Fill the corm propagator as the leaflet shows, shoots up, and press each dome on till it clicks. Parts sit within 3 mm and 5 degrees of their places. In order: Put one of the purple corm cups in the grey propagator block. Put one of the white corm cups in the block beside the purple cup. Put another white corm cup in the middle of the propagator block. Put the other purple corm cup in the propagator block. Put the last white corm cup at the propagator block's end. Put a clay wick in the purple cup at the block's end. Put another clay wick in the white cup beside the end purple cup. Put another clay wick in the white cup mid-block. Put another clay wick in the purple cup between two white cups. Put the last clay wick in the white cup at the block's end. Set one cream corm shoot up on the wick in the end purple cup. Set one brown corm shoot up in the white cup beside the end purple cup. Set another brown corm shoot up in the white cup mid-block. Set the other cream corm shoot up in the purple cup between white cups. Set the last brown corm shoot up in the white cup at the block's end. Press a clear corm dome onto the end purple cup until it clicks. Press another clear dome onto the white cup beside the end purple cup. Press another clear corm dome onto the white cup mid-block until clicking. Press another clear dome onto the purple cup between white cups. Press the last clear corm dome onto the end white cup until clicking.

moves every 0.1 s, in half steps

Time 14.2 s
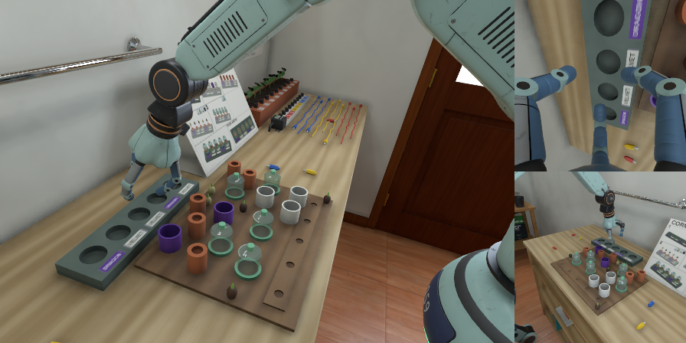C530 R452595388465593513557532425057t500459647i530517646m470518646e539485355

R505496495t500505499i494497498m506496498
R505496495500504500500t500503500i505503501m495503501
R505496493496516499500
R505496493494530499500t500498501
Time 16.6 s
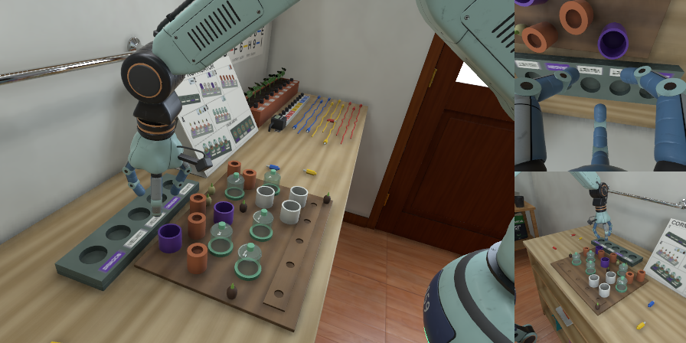C530 R463593377493599514425504434057t500464647i531518646m468518646e538484348

R507502493492536499500
R507502493492538499500
R507500493492538499500
R507500493492536499500
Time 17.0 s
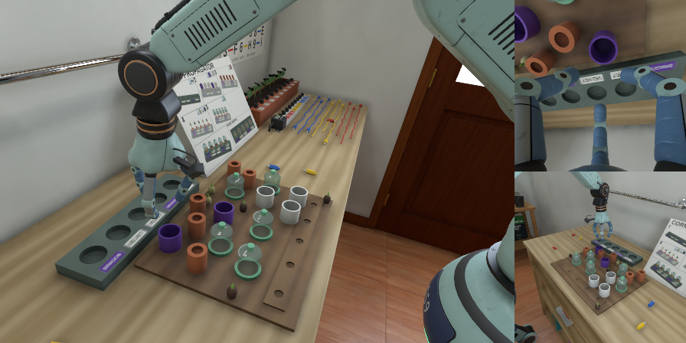C530 R464593375497599510409501458057t500464647i531518646m468518646e537485349

R507500495492536499500
R505502495492538501500
R505502495492538501500
R507502495492538499500
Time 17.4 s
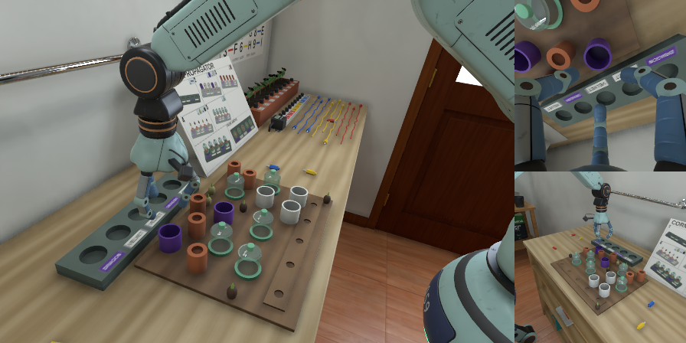C530 R466593374499600505402500482057t500464647i531518646m468518646e537485350

R507502495492536499500
R505502495494534499500
R505502495496522499500
R505502495498510500500
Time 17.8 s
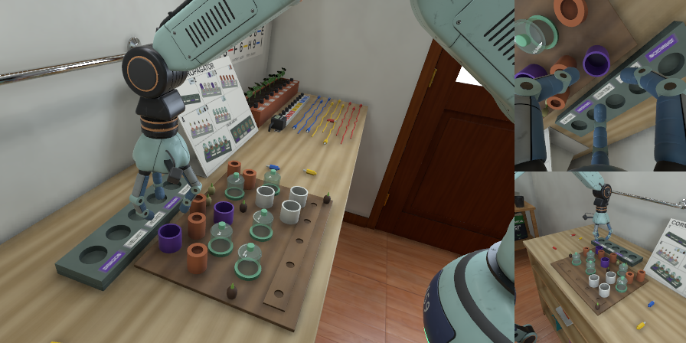C530 R467594372500600500400500506057t500464647i531518646m468518646e537485351

R505502497
R505504497
R503504496
R503504496
